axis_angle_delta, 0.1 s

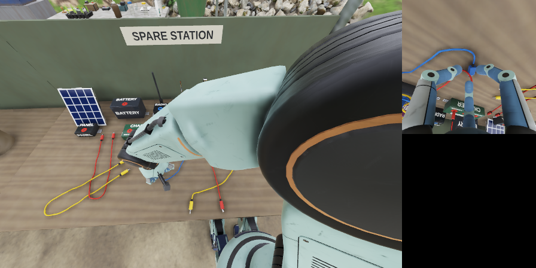R 263 365 50, 16 8 -98, -7 100 7, 32, tips 0 -24 147, 21 12 146, -21 12 147. Base. Head -3 54. Camera 57 206 581, 58 -3 -81, -5 -100 0

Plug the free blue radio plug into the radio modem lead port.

position: 0.0 0.2 0.0; rotation: -0.31 -0.41 0.86 17.5; gripper: 3.2; thumb: 0.0 0.0 0.0; index: 0.1 0.1 0.1; middle: 0.0 0.0 0.0
head: -0.1 -0.1
